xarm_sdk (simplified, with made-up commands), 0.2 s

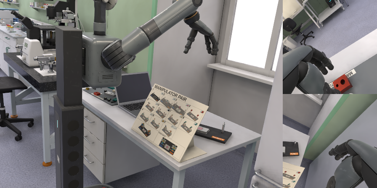R 337 -446 533, 0 0 -100, 98 -19 0, 96, tips 17 -13 122, 29 106 123, 6 107 125, -18 107 121. L 250 584 72, -1 -1 -100, 96 28 -1, 45, tips 16 -16 124, 26 -78 124, 6 -77 125, -13 -40 66. Base. Camera -448 -1400 715, 46 83 -31, 89 -46 7
right.set_servo_cartesian([337.1, -445.6, 532.6, -179.9, -0.3, 79.1])
right.set_gripper_position(850)
right.move_thumb(16.9, -12.7, 121.9)
right.move_index(29.1, 106.0, 123.5)
right.move_middle(5.6, 107.0, 124.6)
right.move_ring(-18.0, 106.8, 121.1)
left.set_servo_cartesian([250.3, 584.2, 72.0, -179.3, 0.4, 106.4])
left.set_gripper_position(402)
left.move_thumb(16.3, -15.6, 123.9)
left.move_index(26.3, -77.6, 124.4)
left.move_middle(5.6, -77.4, 124.5)
left.move_ring(-13.1, -39.8, 66.3)
base.move(0.0, 0.0, 0.0)

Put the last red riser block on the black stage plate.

right.set_servo_cartesian([337.1, -446.7, 532.0, -179.8, -0.3, 79.1])
right.move_thumb(16.8, -12.7, 121.9)
right.move_index(29.1, 105.9, 123.5)
left.set_servo_cartesian([248.8, 586.5, 64.1, -179.7, 0.1, 106.3])
left.set_gripper_position(399)
left.move_thumb(16.4, -15.8, 123.9)
left.move_index(26.2, -77.8, 124.4)
left.move_middle(5.6, -77.1, 124.5)
left.move_ring(-13.3, -40.0, 65.9)
